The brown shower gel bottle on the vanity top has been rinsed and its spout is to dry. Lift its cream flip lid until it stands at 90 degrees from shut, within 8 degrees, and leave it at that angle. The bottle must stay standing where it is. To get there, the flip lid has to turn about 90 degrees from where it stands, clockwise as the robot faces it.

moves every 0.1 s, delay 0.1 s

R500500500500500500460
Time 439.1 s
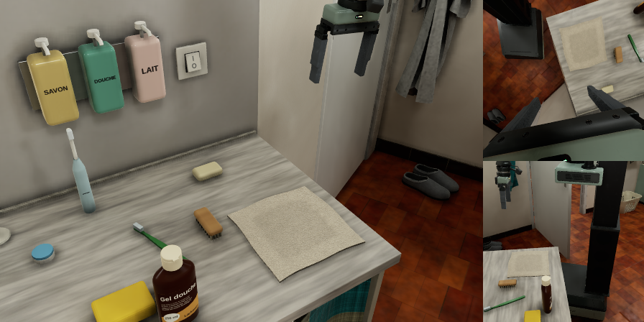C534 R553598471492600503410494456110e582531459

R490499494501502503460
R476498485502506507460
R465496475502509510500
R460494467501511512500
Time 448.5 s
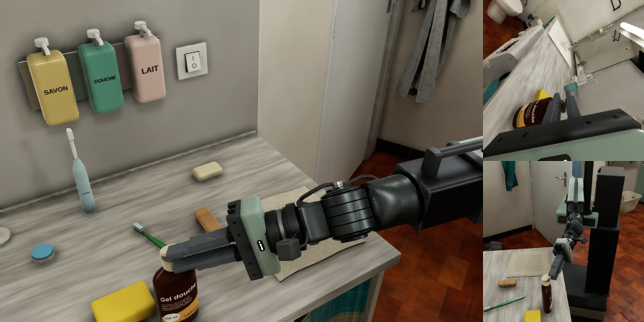C534 R474623363405531497469407520014e561602374

R497493505500500503500
R497493506500500503500
R497493506500500503500
R496494506500500503500
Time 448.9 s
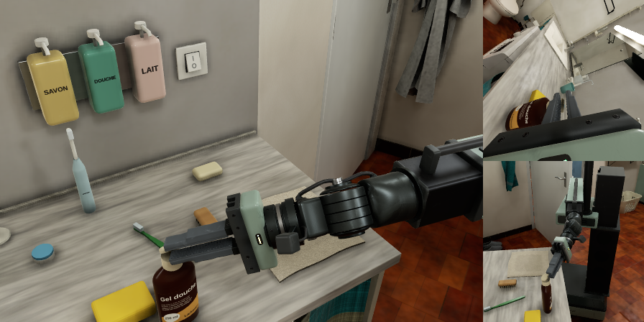C534 R473620365404527497473406520014e560602376

R496495505
R496496505
R497497506499500501500
R497498506
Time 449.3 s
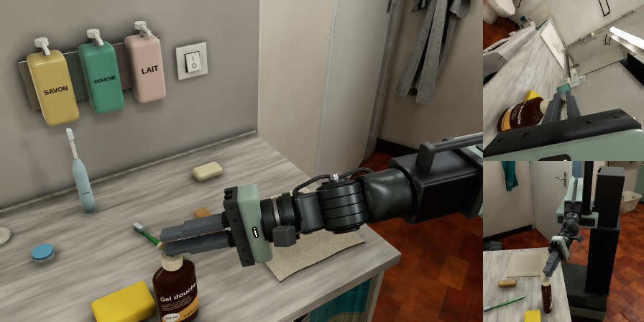C534 R471618368403524497476405520014e559602378

R498499504
R498499503
hold
hold
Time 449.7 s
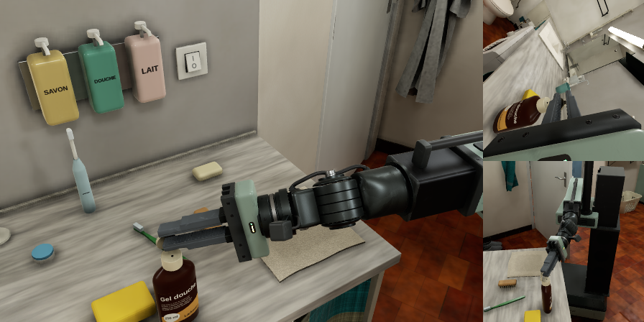C534 R470618370403523497477405520014e559602380

hold
hold
R505500497501501500500
R512500495
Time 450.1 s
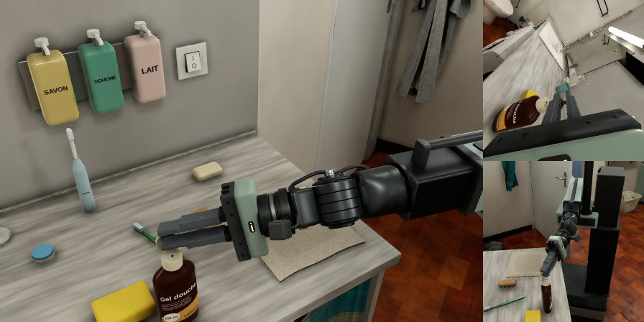C534 R470618370403523497477405520014e559602380

R520499495
R525498497500500501540
R527496498500500502540
R527494499500501502540
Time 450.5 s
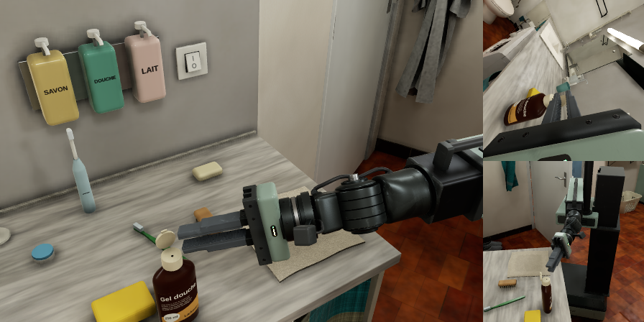C534 R479617368402522498478404520014e566602378

R524494501500501503540
R521494501500500502540
R515496501500500502518
R509497500
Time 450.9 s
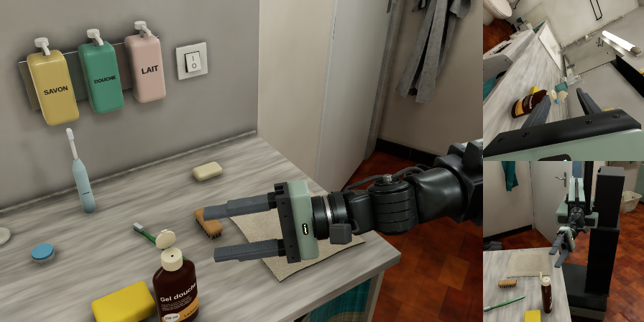C534 R489615368402519499482404520069e577602378

R504499500
hold
hold
hold
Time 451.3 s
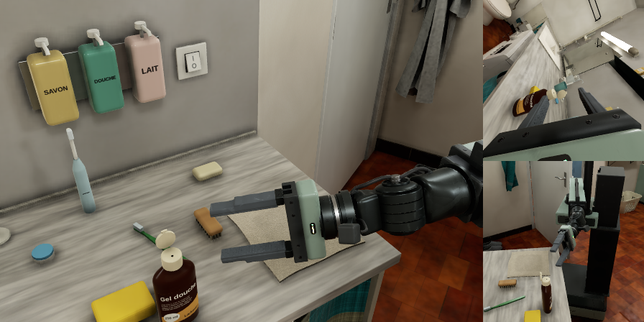C534 R491614368402518499482404520070e580602378

hold
hold
hold
hold
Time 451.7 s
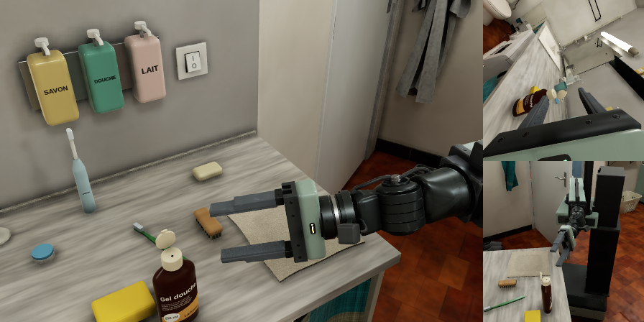C534 R491614368402518499482404520070e580602378

hold
hold
hold
hold
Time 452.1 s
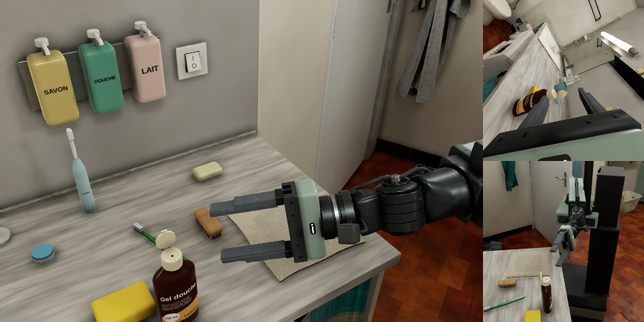C534 R491614368402518499482404520070e580602378

done
